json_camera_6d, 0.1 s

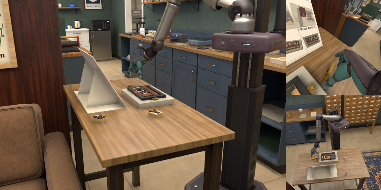R -54 -116 1656, -24 97 7, -68 -22 70, 72, tips 15 -12 123, 15 105 124, 7 43 74, -10 40 66, -21 39 59. Base. Camera 450, -1 -96 -29
{"arm": {"position": [-0.054, -0.116, 1.656], "rotation": [-0.694, -0.117, -0.710, -0.680, -0.219, 0.700], "gripper": 0.072, "thumb": [0.015, -0.012, 0.123], "index": [0.015, 0.105, 0.124], "middle": [0.007, 0.043, 0.074], "ring": [-0.010, 0.040, 0.066], "little": [-0.021, 0.039, 0.059]}, "base": [0.000, 0.000, 0.000]}

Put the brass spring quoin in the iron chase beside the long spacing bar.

{"arm": {"position": [-0.061, -0.100, 1.678], "rotation": [-0.737, -0.205, -0.644, -0.605, -0.224, 0.764], "gripper": 0.072, "thumb": [0.015, -0.013, 0.122], "index": [0.015, 0.106, 0.123], "middle": [0.007, 0.044, 0.074], "ring": [-0.010, 0.041, 0.065], "little": [-0.021, 0.039, 0.059]}, "base": [0.000, 0.000, 0.000]}
